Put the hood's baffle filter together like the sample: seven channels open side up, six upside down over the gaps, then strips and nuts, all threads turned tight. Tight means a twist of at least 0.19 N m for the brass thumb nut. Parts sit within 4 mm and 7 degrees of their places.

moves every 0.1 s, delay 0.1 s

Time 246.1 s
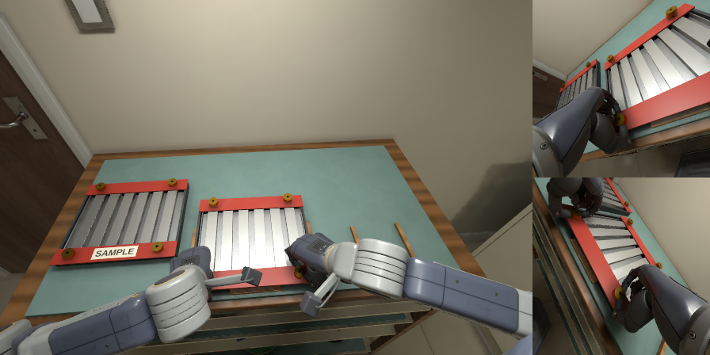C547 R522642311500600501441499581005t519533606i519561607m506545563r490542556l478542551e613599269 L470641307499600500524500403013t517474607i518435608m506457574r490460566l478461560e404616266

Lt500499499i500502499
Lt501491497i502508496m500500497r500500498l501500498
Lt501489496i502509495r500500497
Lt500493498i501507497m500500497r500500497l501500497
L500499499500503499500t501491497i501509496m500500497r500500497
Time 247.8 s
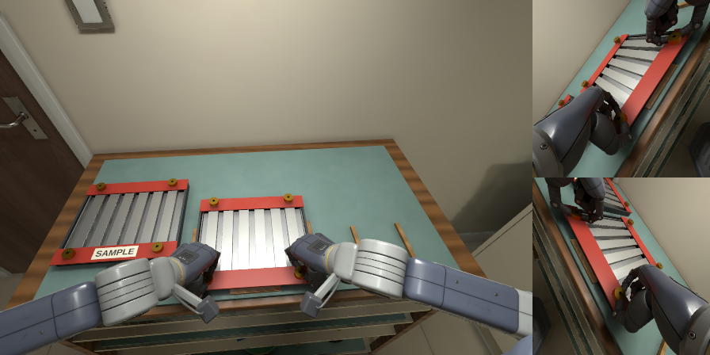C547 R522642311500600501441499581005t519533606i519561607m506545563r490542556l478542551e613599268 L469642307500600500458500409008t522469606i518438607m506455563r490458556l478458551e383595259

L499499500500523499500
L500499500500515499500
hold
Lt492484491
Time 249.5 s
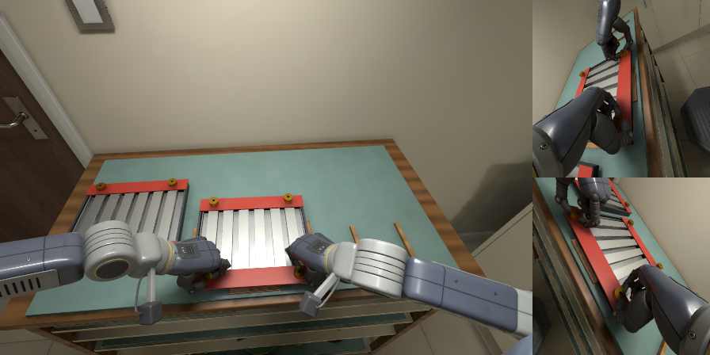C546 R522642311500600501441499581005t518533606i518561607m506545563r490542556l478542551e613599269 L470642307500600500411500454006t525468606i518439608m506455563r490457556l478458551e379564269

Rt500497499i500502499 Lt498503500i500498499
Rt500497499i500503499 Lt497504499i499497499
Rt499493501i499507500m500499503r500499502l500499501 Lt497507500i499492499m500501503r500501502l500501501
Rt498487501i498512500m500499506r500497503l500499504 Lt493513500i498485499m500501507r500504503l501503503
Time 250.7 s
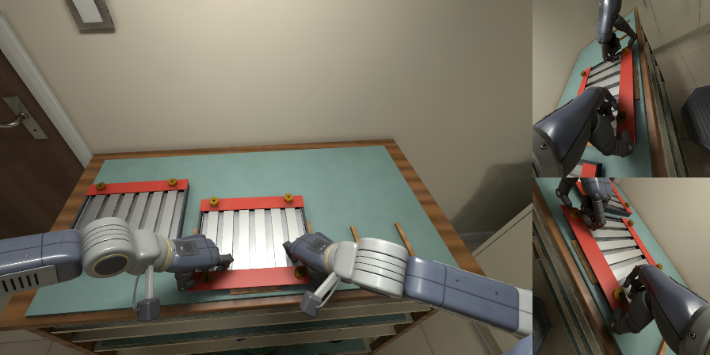C547 R522641311500600501441500581027t516517606i516576607m506543574r490540564l479539559e613599269 L470641308500600500411500454028t516483607i516423607m506457574r490459565l479461559e379562268

R500485499 L501484499
R500485499 L500484498
R500486499 L500486499e499488498
R500490499 L500491499
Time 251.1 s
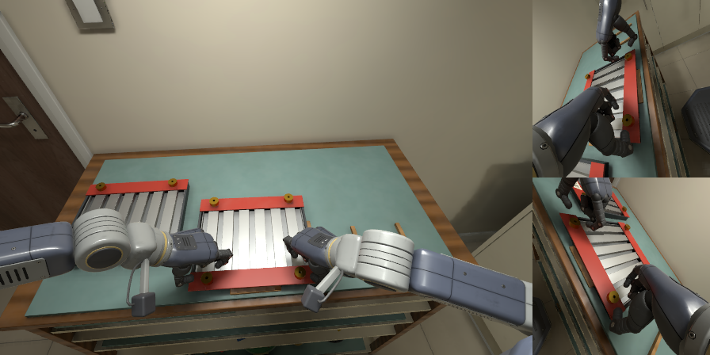C547 R522635311500600501441500581027t516517606i516576607m506543574r490540566l479539560e613597272 L470635308500600500411500454028t516483607i516423607m506457574r490460566l479461560e379559267

L501496499
hold
hold
hold
R500496502500497500500t499493507i499508509 L500496503500497500500t499507507i499492510
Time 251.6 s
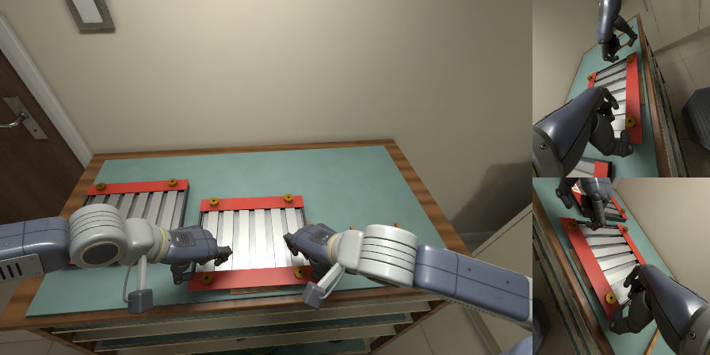C547 R522633311500600501441500581027t516517606i516576607m506543574r490540566l479539560e613596273 L470633308500600500411500454028t516483607i516423607m506457574r490460566l479461560e379556267

R499493507500493500500t499489514i499511516 L499493509500493500500t499510514i499490516
R498494513500486500500t501488515 L498494518500486500500t500511515
R497497520500479500500t500494509 L498497527500480500500t499506509i500497506
R496499527500474500500i500502502 L498499536500474500500i500498502
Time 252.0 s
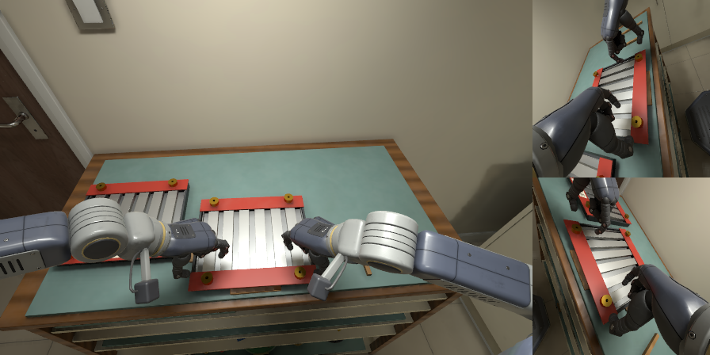C547 R521631314501600500432500573044t516507620i515587622m506543574r490540566l479539560e614592275 L469631313500600500417500444043t516493620i515413622m506457574r490460566l479461560e379556268

R495500531500470500500t499500501 L497500542500470500500
R495499534500467501500 L497500544500468500500t500501500
R495499534500466501500 L497500544501467501500e517515529
R495499533500466501500t500499500 L497499544501466501500
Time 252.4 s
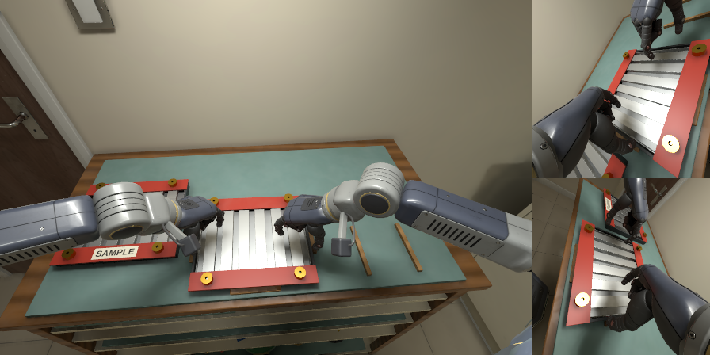C547 R520631328501600500407501537046t515505624i515589624m506543574r490540566l479539560e613583284 L468631330500600499448500415046t515495624i515411624m506457574r490460566l479461560e383563276

R495499532500466500500 L497499544501467500500
R495499532501466500500 L497500542500468500500e529508532
R494500533501467501500 L496500539500470501500
R495500532500468500500 L497499532501476501500
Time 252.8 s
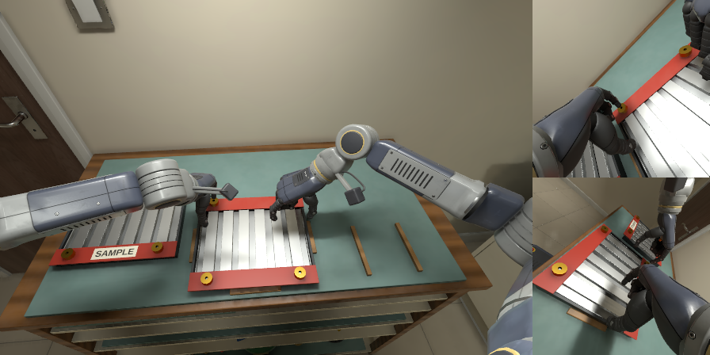C547 R517631342500600500401500487047t515504624i515589624m506543574r490540566l479539560e600583298 L467631350501600499495499400047t515496623i515411624m506457574r490460566l479461560e394568290

R495500530500470500500 L499502523501483500500
R496500524501476500500 L499508513500490500500
R498502517501482500500 L499513505500495500500
R499507509501489500500e475494510 L500514500e504505504
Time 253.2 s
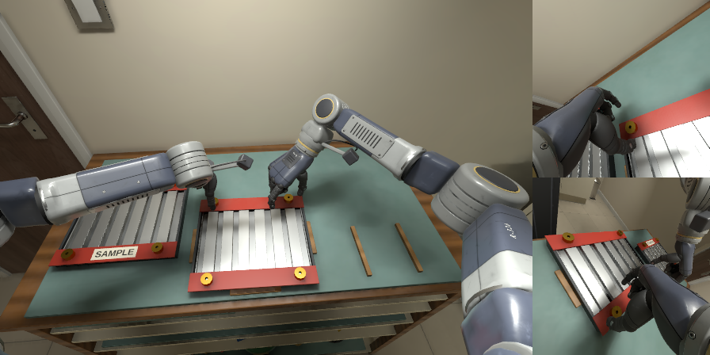C547 R515631355499600500416499446047t515504624i515589624m506543574r490540566l479539560e581580311 L466632361500600499523499403047t515496623i515411624m506457574r490460566l479461560e403570297

R500514504501495500500 L500511499
R501515501 L500506499
R501512499
R501506499
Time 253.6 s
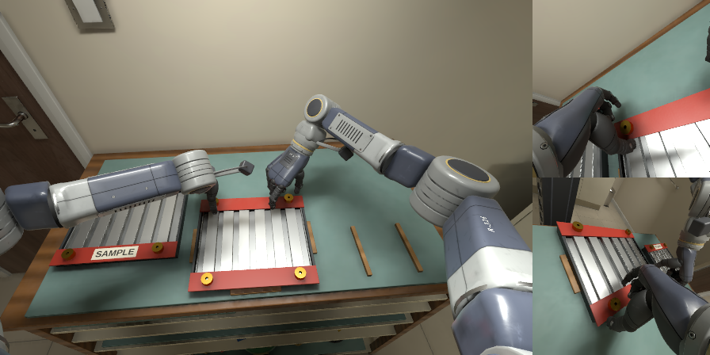C547 R515636358499600500422499437047t515504624i515589624m506543574r490540566l479539560e574580314 L466637361500600500524500403047t515496623i515411624m506457574r490460566l479461560e404572297

hold
hold
R497499494500500499500 L499499502
R494499489 L497499506
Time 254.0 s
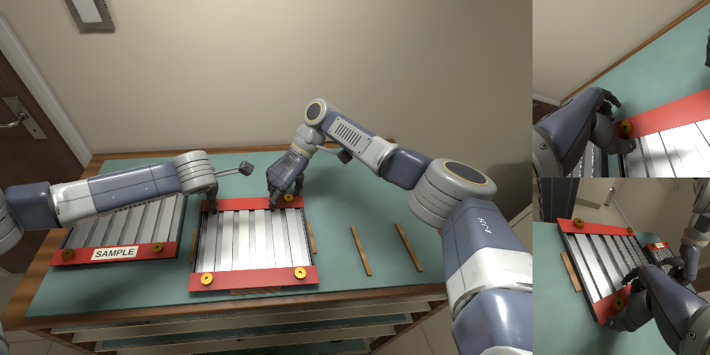C547 R515638358499600500422499437047t515504624i515589624m506543574r490540566l479539560e574580314 L466637361500600500524500403047t515496623i515411624m506457574r490460566l479461560e404572297

R495499486 L495499508
R496499486 L493500508
R496500487t498501500 L492499508t499499500
R494500488 L491499510501499501500t498497500
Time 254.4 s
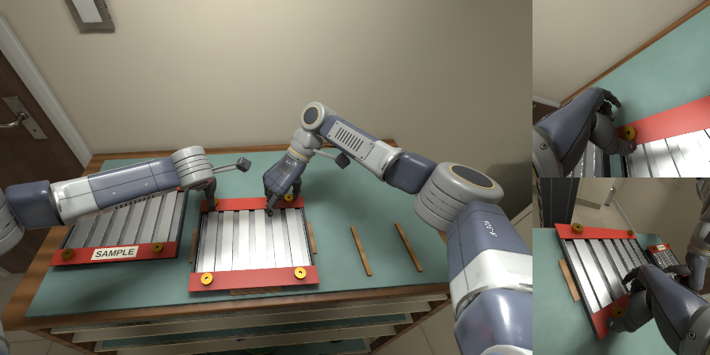C547 R513637354500600500422500437049t515502624i515589624m506543574r490540566l479539560e577582313 L464638365500600499524499403050t515498624i515411624m506457574r490460566l479461560e404573297

R490500491t498504500 L494499512t498495500
R487499495t498505500e494498503 L500499513t501494500
R485499499e489496505 L505499511t503494500
R486499504t496506500 L510499508t506495500
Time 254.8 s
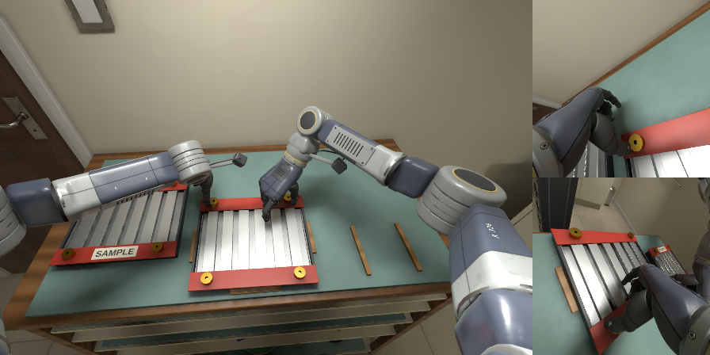C547 R510637351501600500422500438050t520501624i515589624m506543574r490540566l479539560e577582313 L462637369499600500524500403049t508497623i515411624m506457574r490460566l479461560e405573298

R489499509 L513500504t508497500
R494500512t489502499 L515500499t509501500
R500501513t488496499 L515501494t510505501e506499504
R506501512t490493499 L513501489t509509501e504499503
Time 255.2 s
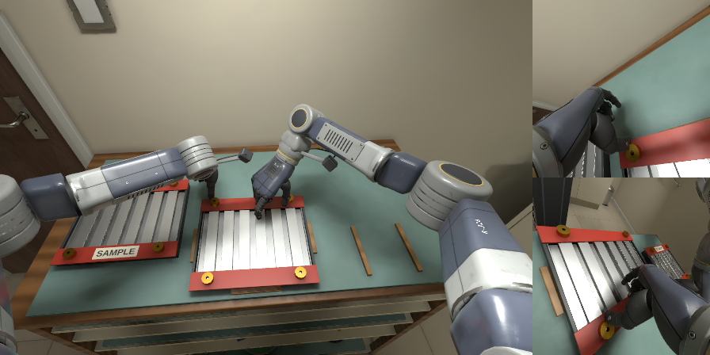C547 R506637353500600500422500438039t521512624i515589624m506543574r490540566l479539560e573581315 L466637372499600500524500403038t510487622i515411624m506457574r490460566l479461560e409573301

R512500508t491490499 L509502485t508513500
R514499503t495490499 L504502482t504516499
R512498498t500494500 L496500484t501515499
R510498494t505499501 L491499489t498510499
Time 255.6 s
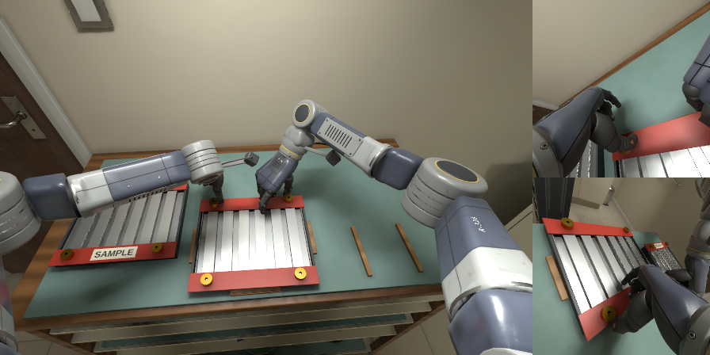C547 R509637356500600500422500437047t508504622i515589624m506543574r490540566l479539560e571580314 L468637367500600500525500403045t522494623i515411624m506457574r490460566l479461560e408572299

R507499491t506502501 L489500496t495500501
R504500489t505503501 L489500500t495495501
R500500487t505504501e507501497 L491500504t496494501
R495500486t504505500e504501498 L491499508t497493500
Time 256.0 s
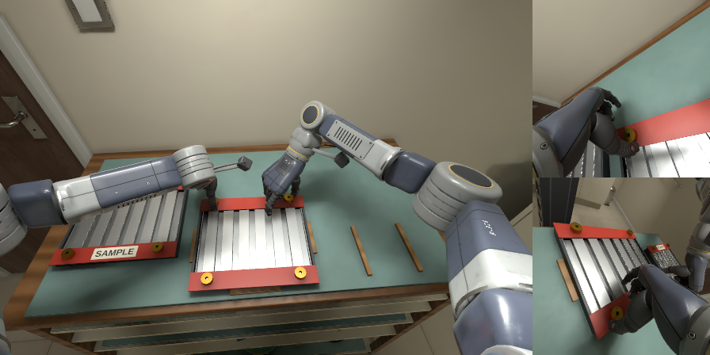C547 R513637354500600501422500437050t511501623i515589624m506543574r490540566l479539560e577581313 L465637365500600500525500403053t519502623i515411624m506457574r490460566l479461560e404573297

R489500489t503506500e498500501 L493499512t497492500
R486500494 L498499514t498491500
R486500500t499505500 L506499513t501492500
R487500504t496504500 L511499509t504494500e511497508
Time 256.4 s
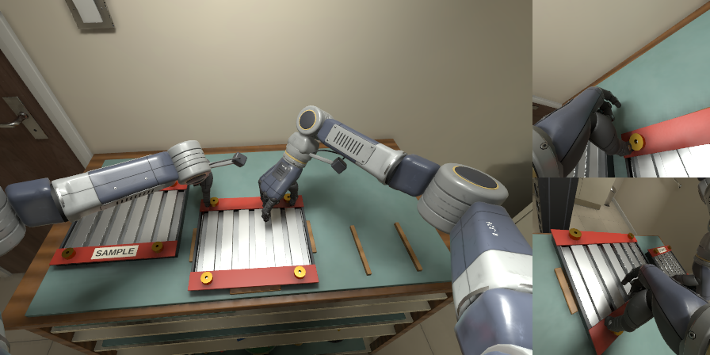C547 R510637351500600500422500438048t520503624i515589624m506543574r490540566l479539560e578581313 L462637369499600500524500403048t509497623i515411624m506457574r490460566l479461560e405573298

R491500508t492503500 L513499503
R495500512t490499500 L514500498t507500500
R500501513t490494500 L514500494t508504500
R506501512t492490499 L512501490t508508500
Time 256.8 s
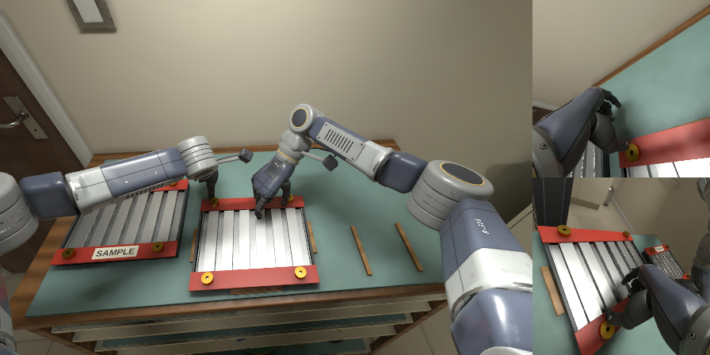C547 R506637353500600500422500438037t521514624i515589624m506543574r490540566l479539560e573581315 L466637372499600500524501403037t509486623i515411624m506457574r490460566l479461560e408572301

R511500508t493489499 L509501486t507513501
R514499503t498489499 L506502483t506518501
R513498498t501492499 L499502483t502521500
R510498493t502498500 L491501487t499519499
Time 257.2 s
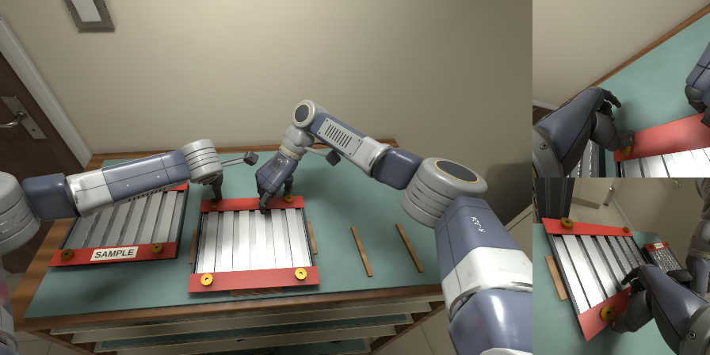C547 R509637356500600500422500437048t510504623i515589624m506543574r490540566l479539560e572580314 L469637367500600500525500403038t521486623i515411624m506457574r490460566l479461560e408572299

R506499490t504502501 L488500494t498510498
R503500489t504504501 L488500500t496500500e494497496
R499501488t504505501 L491499505t495493501
R495500488t502505500 L493499508t497492501
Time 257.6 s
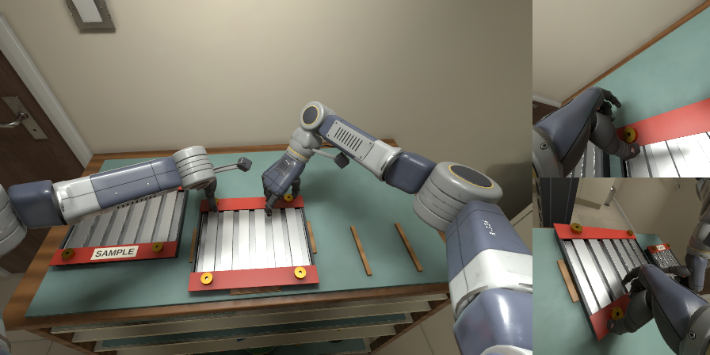C547 R513637354500600501422500437051t514500623i515589624m506543574r490540566l479539560e577582313 L464638365500600500525500403055t519504622i515411624m506457574r490460566l479461560e404572297

R490499489t501506500 L496499510t499491501
R487499494t500506500 L499498512t501491501
R486500500t499505500 L505499512t503492500
R487500504t498504500e486495507 L510499509t505494500
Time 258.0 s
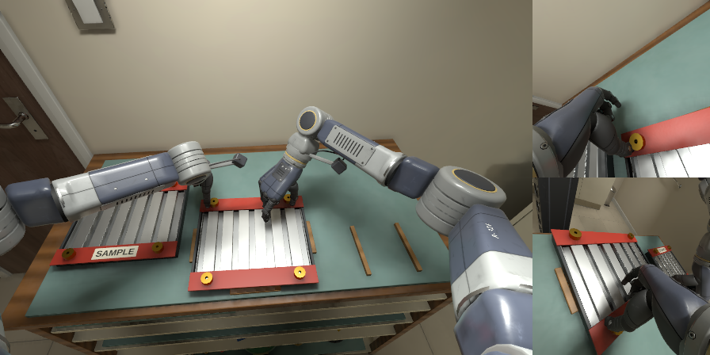C547 R510638351500600500422500438048t520503624i515589624m506543574r490540566l479539560e577583313 L462638369499600500524500403049t510498623i515411624m506457574r490460566l479461560e404573298

R490500508t494503500 L514499504t506495500
R495500512t492499500 L516500499t508499501
R501500513t491494500 L515500494t508503501
R506501512t491490500 L513501489t508508500e503499502
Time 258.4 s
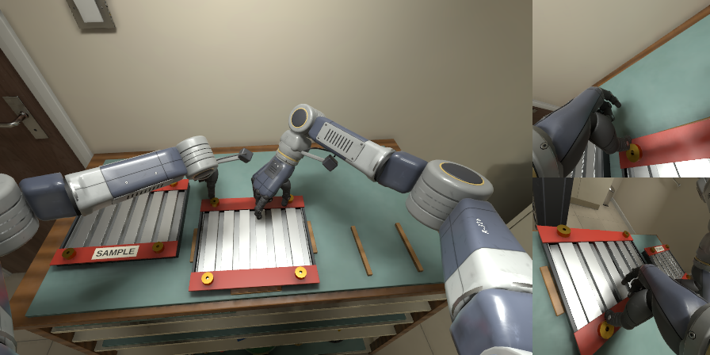C547 R506637353500600500422500438038t522513624i515589624m506543574r490540566l479539560e573581315 L466637372499600500524500403038t510486623i515411624m506457574r490460566l479461560e409573300

R511501509t490488499 L509501486t506512500e500499500
R514500504t495487499 L504501484t502516500e497500498
R514499498t499490499 L497501485t499517499
R510498493t504498500 L491500488t495514499
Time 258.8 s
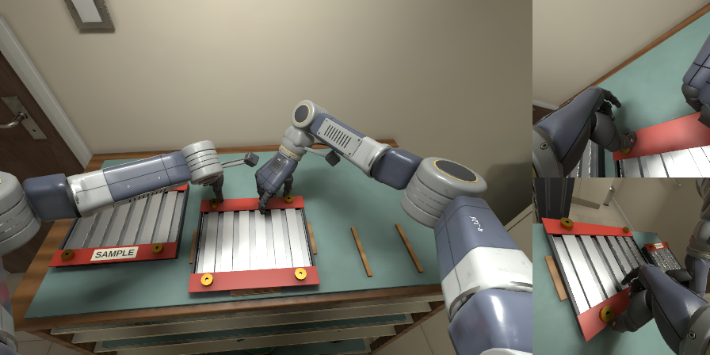C547 R509638356500600500422500437047t510504623i515589624m506543574r490540566l479539560e572580314 L468637367500600500525500403041t522490623i515411624m506457574r490460566l479461560e408572299

R506498490t505502501 L488500494t497508499
R503500489t504503501 L488500500t495503499
R499500488t503505501 L491500505t497495501
R495500488t502506500 L493499507t497493501
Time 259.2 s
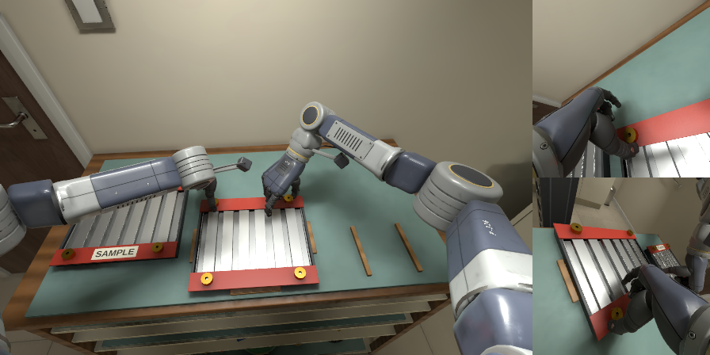C547 R513637354500600501422500437052t512500623i515589624m506543574r490540566l479539560e577581313 L464638365500600500525500403055t517504622i515411624m506457574r490460566l479461560e404573297

R491500489t501507500 L496498509t500491501
R487500493t499508500 L500498512t501490501
R485500499t499507500 L506499512t503491501
R486500505t496506500 L510500509t506493500e511498508
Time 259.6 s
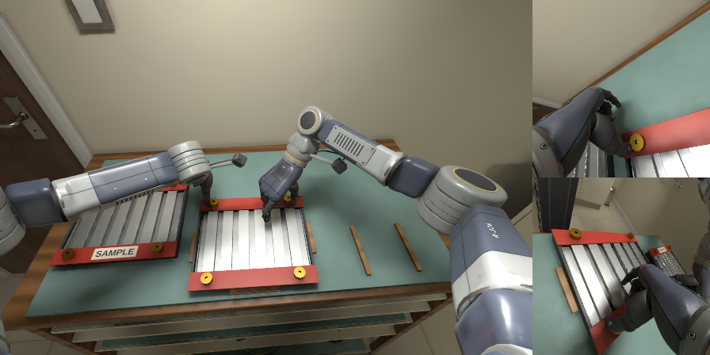C547 R510637351500600500422500438049t519503624i515589624m506543574r490540566l479539560e577583313 L462637369499600500524500403049t509498623i515411624m506457574r490460566l479461560e404573298

R490500509 L514500504
R494500511t488502499 L515500499t508500500
R498500508t488496499 Lt507504501
Rt491492499 L506501497t506508501
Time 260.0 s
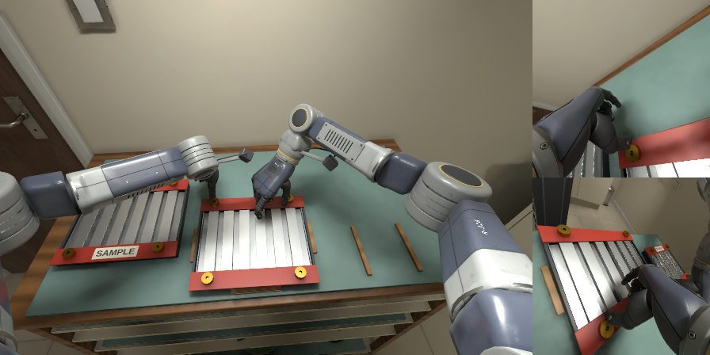C547 R506637353500600500422500438038t520513623i515589624m506543574r490540566l479539560e573582314 L466637372499600500524500403038t512487623i515411624m506457574r490460566l479461560e409572301

Rt494491499 Lt505509500
Rt496491500 Lt503510499
R501500499t499492500 Lt500510499
R502500502t502494500 L504500494t498511499
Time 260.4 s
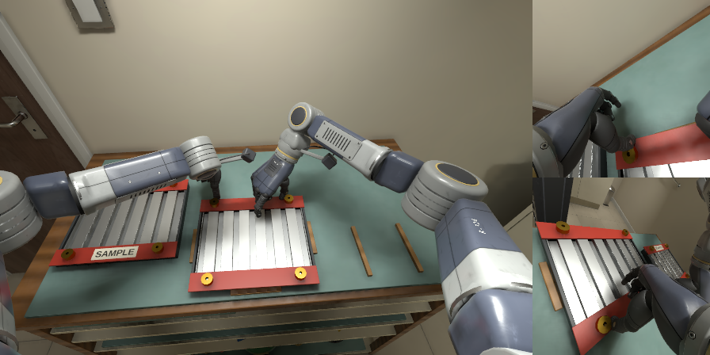C547 R506637354500600500422500437045t509506622i515589624m506543574r490540566l479539560e572582314 L467637371500600500525500403041t518490623i515411624m506457574r490460566l479461560e409572300

R504500506t503496500 L507500490t497511499
R508499506t505497500e496496502 L506500486t495511499
R510499503t505498500e500494502 L501500485t493508499
R511499499t504500500e504498500 L496500487
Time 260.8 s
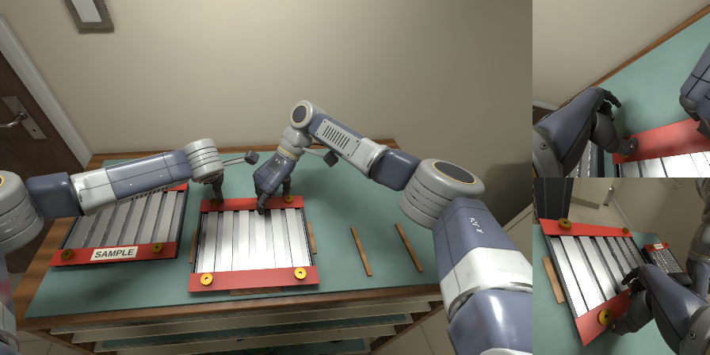C547 R507638356500600500422500437050t511501623i515589624m506543574r490540566l479539560e571581314 L469637369500600500525500403049t519498623i515411624m506457574r490460566l479461560e409572300

R511499496 L493500490t495499500
R509499492t502503501 L490500494t496496500
R505499489t500504501 L489499498t498494500
R500500487t501505500 L489499503t499493500
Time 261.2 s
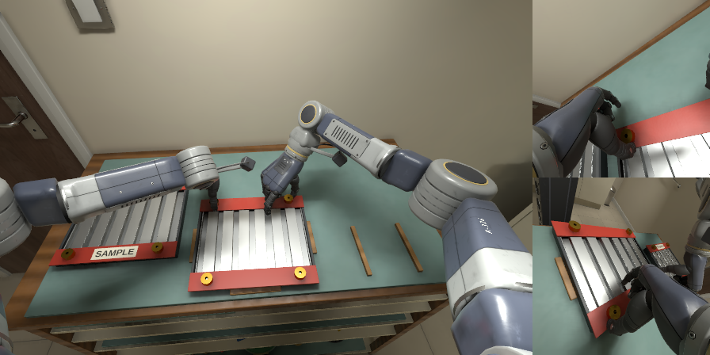C547 R512637355500600500422500437051t513500623i515589624m506543574r490540566l479539560e575581314 L466637365500600500525500403052t513501622i515411624m506457574r490460566l479461560e405573298

R496500487t500506500 L491499507t500492500e498497499
R491499489t499507500 L494499510t501492500
R487499493 L499499512t502493500
R486500498t497506500 L505499512
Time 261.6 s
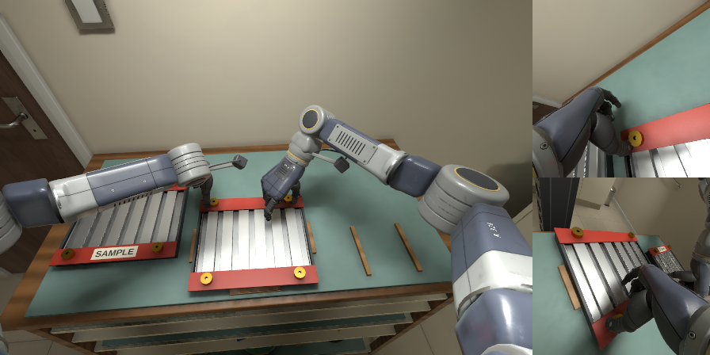C547 R511637351500600500422500438049t517502624i515589624m506543574r490540566l479539560e578582312 L462638368499600500525500403045t510494622i515411624m506457574r490460566l479461560e403572298

R487500503t496505500 L509499509t503497500
R488499507t494505500 L512499504t503500500
R491499511t492502500 L513500500t503502500
R497499513 L513501496t504504501
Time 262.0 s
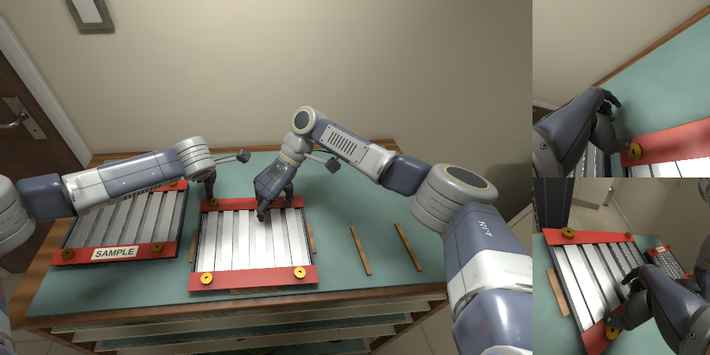C547 R507637351500600500422500438041t523510624i515589624m506543574r490540566l479539560e574582314 L464637372499600500525500403039t509487622i515411624m506457574r490460566l479461560e407572300

R504500513t493492500 L512501491t503507501
R510500509t493491500 L510501487t503510501e501498501
R513500505t497489499 L507501484t503514501
R515500500t500490499 L502502483t503519501
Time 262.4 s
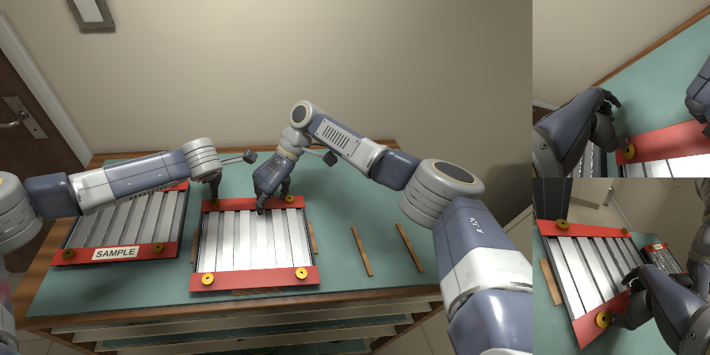C547 R507637356500600500422500437040t512511624i515589624m506543574r490540566l479539560e571581314 L468637370500600501525501403031t510480622i515411624m506457574r490460566l479461560e409572300

R513499495t501493499e508498498 L497502483t501525500
R509498490t500497500 L493503485t498530500
R505498487t502502501 L491504489t495534499
R500499486t503503501 L490504494t491536498
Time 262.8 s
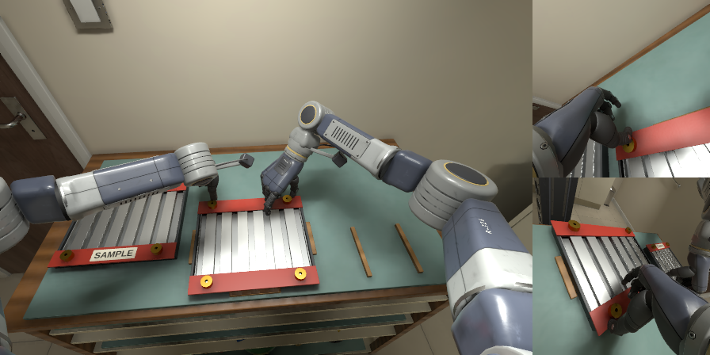C547 R512638355500600500422500437051t512500623i515589624m506543574r490540566l479539560e575581312 L465636366500600501525501403026t519475622i515411624m506457574r490460566l479461560e405571297

R496499487 L491505497t487538497
R492498489t499503500 L494505500t485537495
R489498492 L500506502t491534494
R487498497t497504500 L507504504t498523494
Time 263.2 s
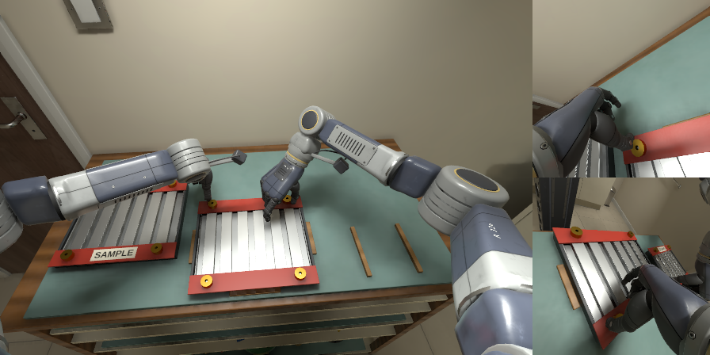C547 R511638350500600500422500437050t516502624i515589624m506543574r490540566l479539560e578582311 L461636369499600500526500403043t511492623i515411624m506457574r490460566l479461560e404572297

R487499503t496504500 L510500506t501504498
R489499509t496504500 L513500505t505495500
R492499512t490505499 L515499502t509494502
R496499513t486504499 L515499498t514496502e509499506
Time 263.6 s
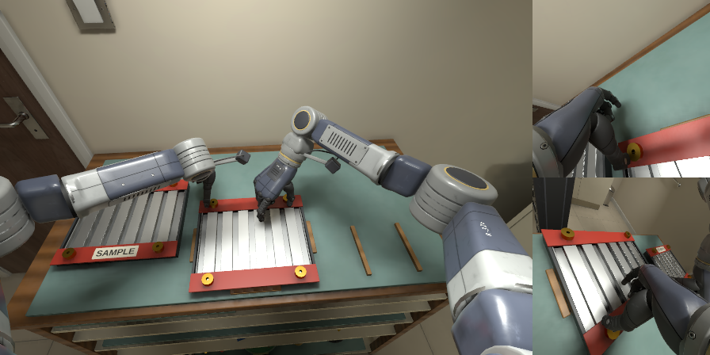C547 R507638352501600500421500438048t525503624i515589624m506543574r490540566l479539560e574582314 L464638371499600500524500403062t499511617i515411624m506457574r490460566l479461560e407573300

R502500514 L515499494t517497503e507497505
R509502512t486493500 L513499491t519498503
R514501507t493491500 L510498489t518499503
R515499501t498492500e505497500 L504498490t516498502
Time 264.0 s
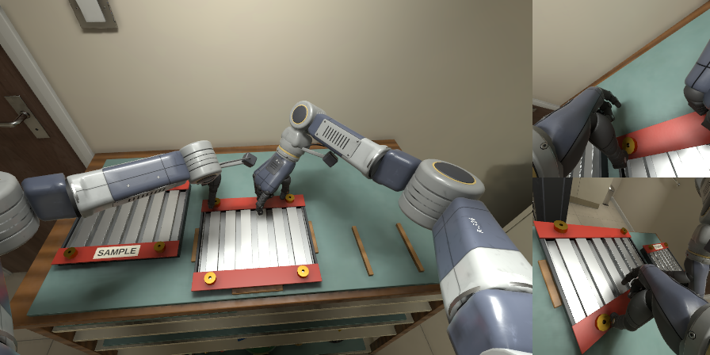C547 R508638356500600500422500438041t511510623i515589624m506543574r490540566l479539560e572581315 L468638368499600500524500403059t500508617i515411624m506457574r490460566l479461560e409572300

R514499496t502493500e509497499 L496499492t508497501
R509499491t505496500 L491499494t501495503
R504499488t506499500 L489499497t499492504
R500499487t505502501 L489499502t499491503
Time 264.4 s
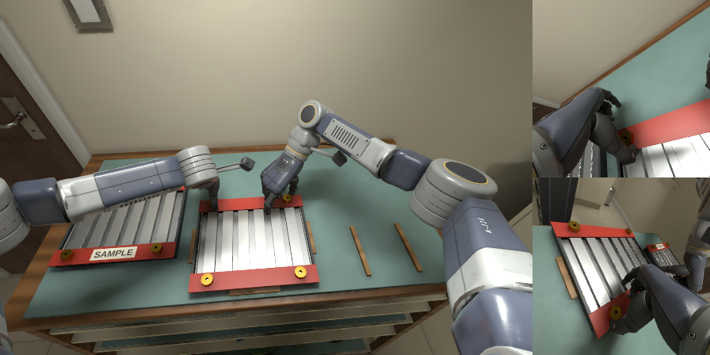C547 R512637355500600500422500437050t509501623i515589624m506543574r490540566l479539560e575580313 L466637365499600500525500403056t515505620i515411624m506457574r490460566l479461560e405572298

R496499487t505504501 L491499506t500491502
R492500490t503505500 L494499510t500491501
R489500494t500506500 L498499513t500491500
R487500499t499505500 L504500513t502491500
